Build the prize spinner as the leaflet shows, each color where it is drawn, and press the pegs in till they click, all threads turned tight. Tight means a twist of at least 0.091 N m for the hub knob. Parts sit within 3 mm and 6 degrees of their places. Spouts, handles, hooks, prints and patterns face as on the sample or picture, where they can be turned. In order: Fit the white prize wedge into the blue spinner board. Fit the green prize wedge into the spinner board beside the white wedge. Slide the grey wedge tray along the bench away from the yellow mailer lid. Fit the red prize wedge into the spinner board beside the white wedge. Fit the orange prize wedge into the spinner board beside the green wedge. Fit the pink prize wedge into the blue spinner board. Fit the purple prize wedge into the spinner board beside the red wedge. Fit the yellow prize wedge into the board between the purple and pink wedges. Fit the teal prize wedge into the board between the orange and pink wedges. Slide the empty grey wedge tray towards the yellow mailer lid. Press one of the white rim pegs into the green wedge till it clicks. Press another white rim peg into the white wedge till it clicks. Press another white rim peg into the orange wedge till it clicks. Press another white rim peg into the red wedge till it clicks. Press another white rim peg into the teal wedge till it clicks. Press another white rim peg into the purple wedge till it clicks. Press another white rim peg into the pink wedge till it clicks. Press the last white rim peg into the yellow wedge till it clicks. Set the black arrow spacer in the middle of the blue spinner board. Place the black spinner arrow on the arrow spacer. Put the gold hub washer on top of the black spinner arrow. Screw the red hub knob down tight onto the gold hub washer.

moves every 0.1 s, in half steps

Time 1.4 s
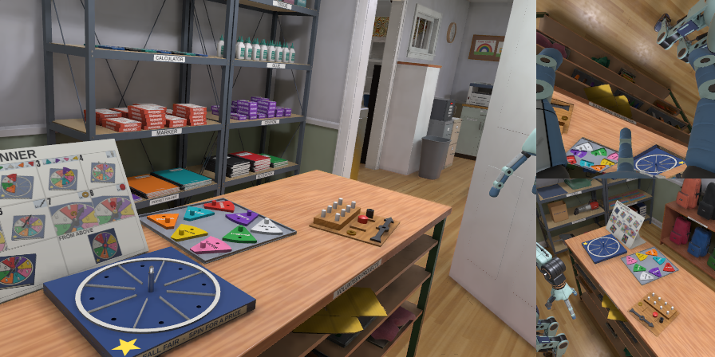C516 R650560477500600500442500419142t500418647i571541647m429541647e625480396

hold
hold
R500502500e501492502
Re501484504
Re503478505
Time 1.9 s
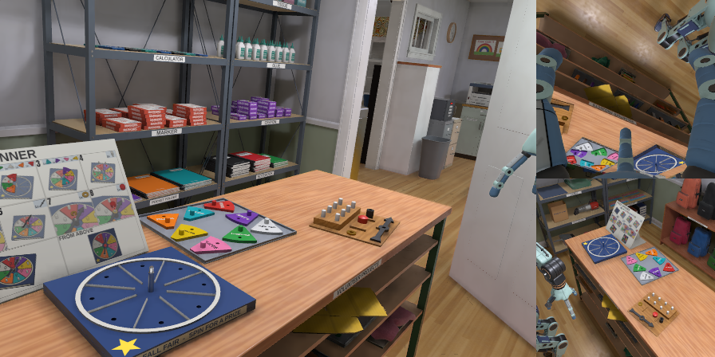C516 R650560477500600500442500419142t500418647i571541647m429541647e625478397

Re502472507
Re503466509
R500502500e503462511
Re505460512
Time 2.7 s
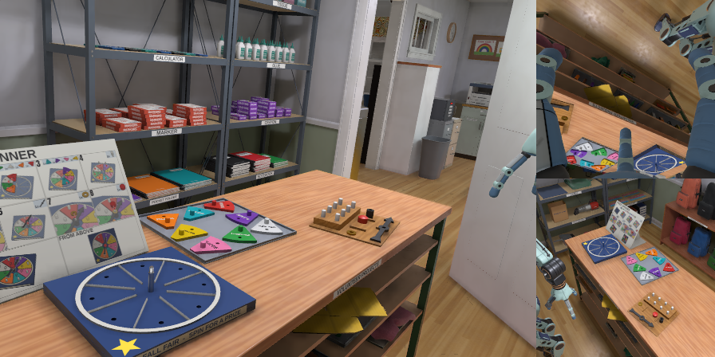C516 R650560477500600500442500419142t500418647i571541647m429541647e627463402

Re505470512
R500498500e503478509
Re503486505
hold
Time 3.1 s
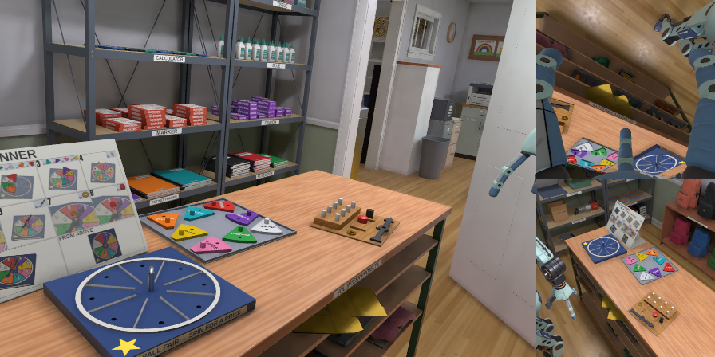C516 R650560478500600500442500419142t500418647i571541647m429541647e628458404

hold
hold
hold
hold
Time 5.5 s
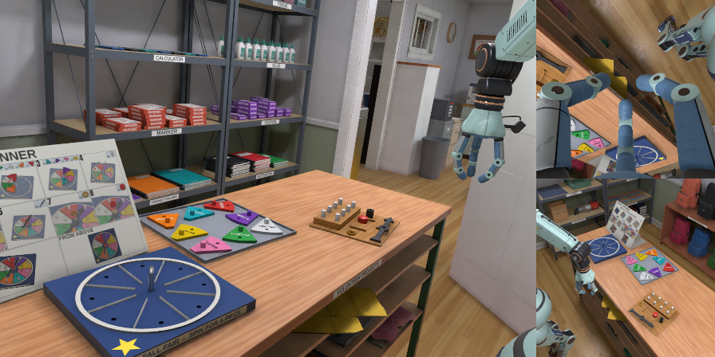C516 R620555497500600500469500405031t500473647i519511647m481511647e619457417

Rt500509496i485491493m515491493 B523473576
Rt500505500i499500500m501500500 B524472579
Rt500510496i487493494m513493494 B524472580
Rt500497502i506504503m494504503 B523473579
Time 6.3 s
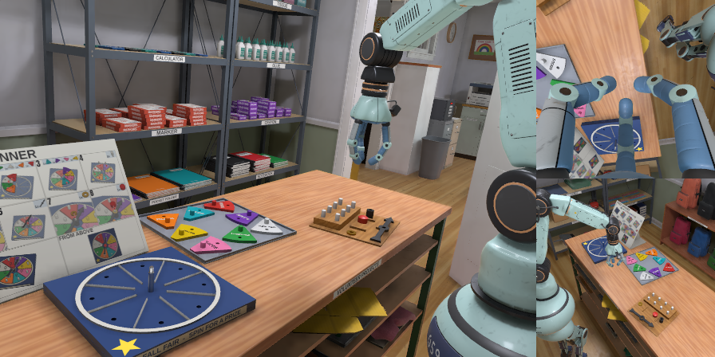C516 R560555511501600500514500401024t500479647i517510646m483510646e595457439

B515481553
B512484544
B510488535
B507491525
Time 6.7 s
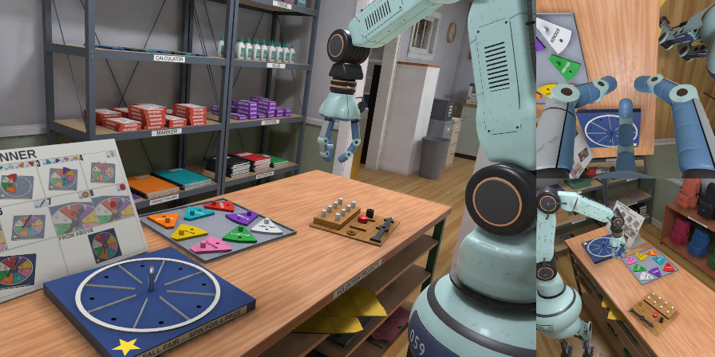C516 R544555510501600500526500403024t500480647i517510646m483510647e586457443

B504495514
hold
hold
hold
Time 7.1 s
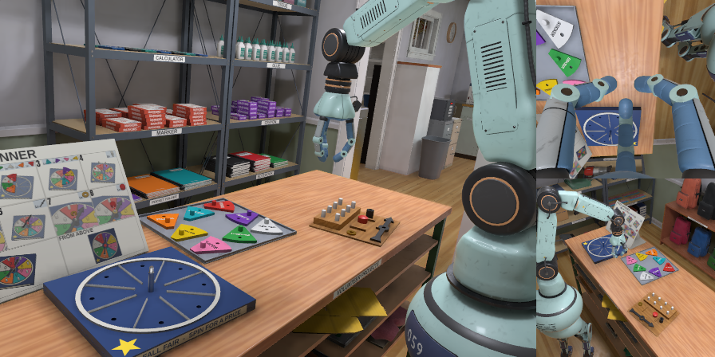C516 R542555510500600500527500404024t500480647i517510646m483510647e584457443

hold
hold
R499496502
R496492505500502500500
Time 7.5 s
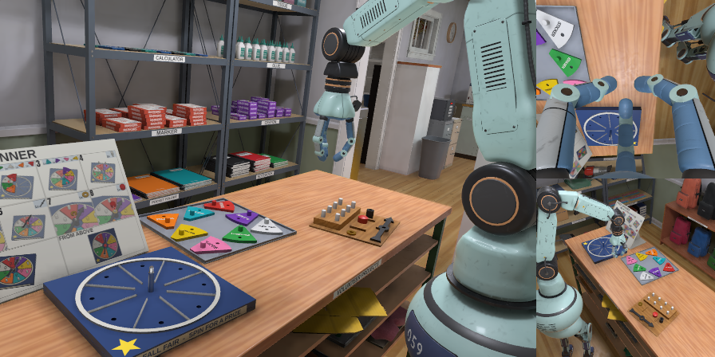C516 R542555510500600500527500404024t500480647i517510646m483510647e584457443

R488500519500506500500
R478514533500512500500
R469534549500516500500
R461550559500520500500
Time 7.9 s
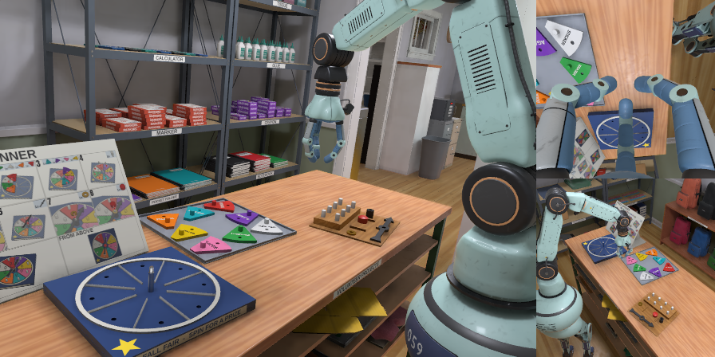C516 R536559518501600500518500402024t500480647i517510646m483510647e580460450

R458560565500522500500
R458566565502524501500
R458568563502524501500
R461570561501524502500
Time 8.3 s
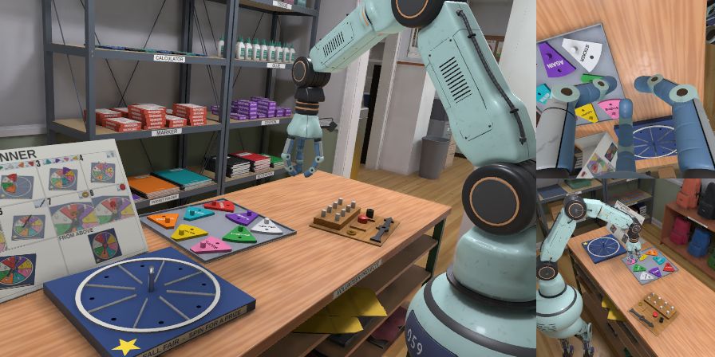C516 R527574532501600499500499400024t500480647i517510646m483510647e569470466

R461570559501522502500
R461572559502522501500
R461576559502524501500
R461576559502524501500
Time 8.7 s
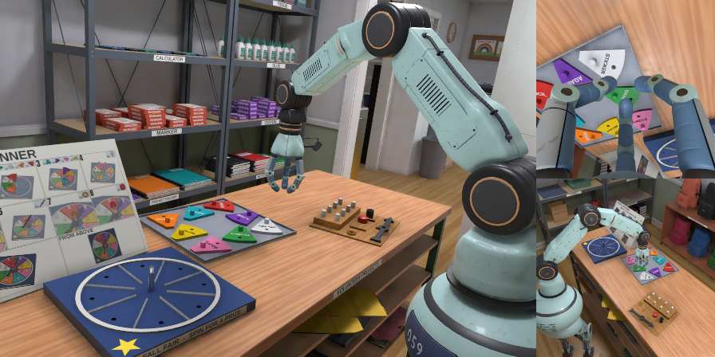C516 R519590545501600500483500402024t500480647i517510646m483510647e561484480

R464576558501524502500
R465574554501522502500
R469572547502520501500
R476562537502516501500
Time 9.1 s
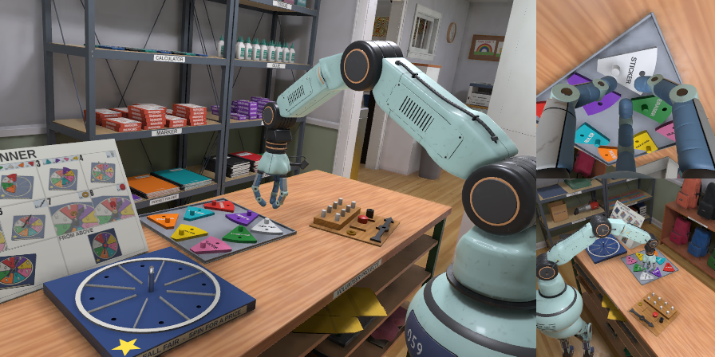C516 R512605556501600499468500405024t500480647i517510646m483510647e554501491

R484546525502510501500
R492528512
R497512503499502502500
hold
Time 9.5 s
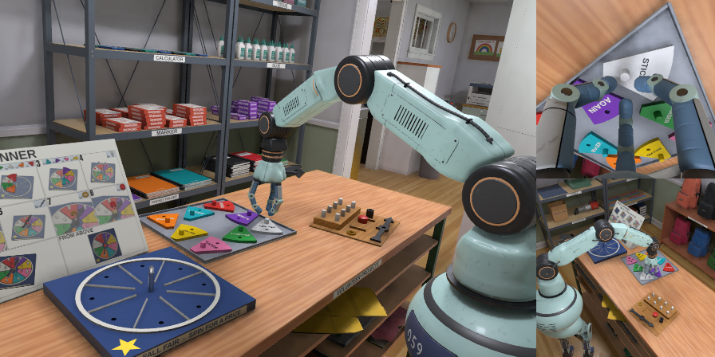C516 R510610558500600499464499407024t500480647i517510646m483510647e552509494

hold
R502504501
R504508501
R506516502
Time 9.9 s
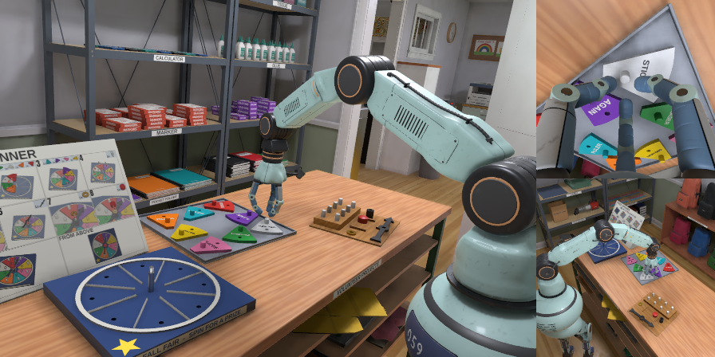C516 R511612559500600499464499407024t500480647i517510646m483510647e553509494

R506522502
R504524501
R502522501t500505500i496498500m504497500
R500516500
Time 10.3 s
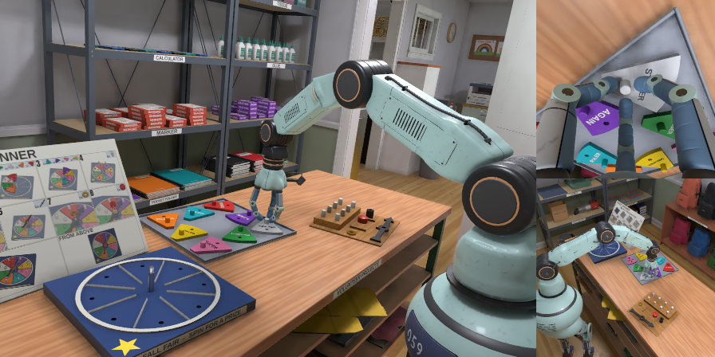C516 R511617559500600499464499407021t500482647i516510647m484509647e552511495

R500510500t500505500i496497500m504497500
R500506500t500505500i496497500m505497500
Rt500505500i496497500m505498500
Rt500505500i496498500m505497500
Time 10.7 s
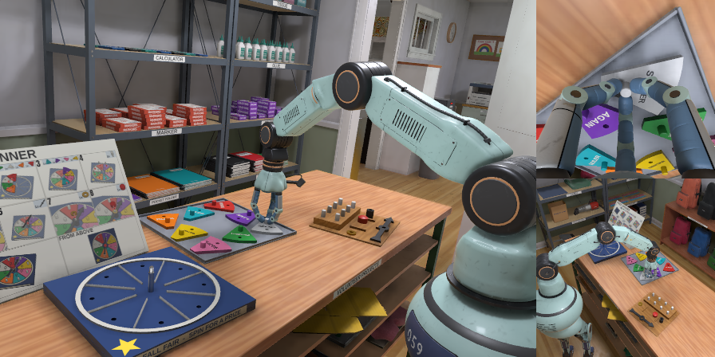C516 R511618559500600499464499407011t500487647i512507647m488507647e552512496

Rt500502499i498499499m503498499
Rt500506496i492496495m508495495
Rt500510494i487493492m513492491
R500500500t500511494i486492492m514492491
R500492500
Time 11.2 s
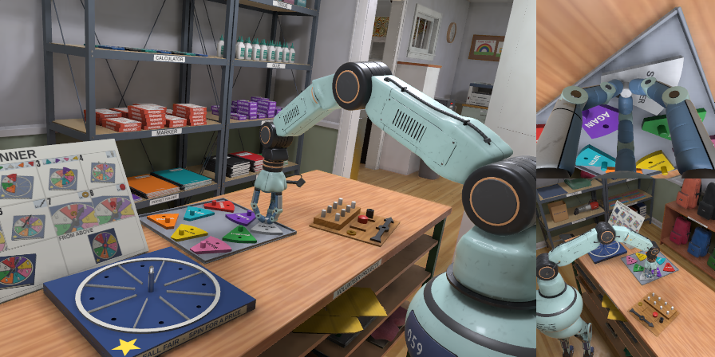C516 R511617559500600499464499407009t500488646i511506646m489506646e552512496

R498484499
R493474489500504500500
R485464475500508500500
R471460452500514500500
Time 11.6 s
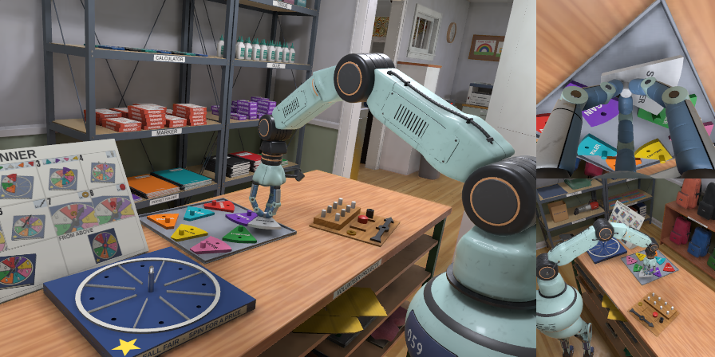C516 R509611555500600500460499408009t500488646i511506646m489506646e552508493

R457466429501520498500
R447474413501524498500
R445482406500524500500
R445486406500524500500
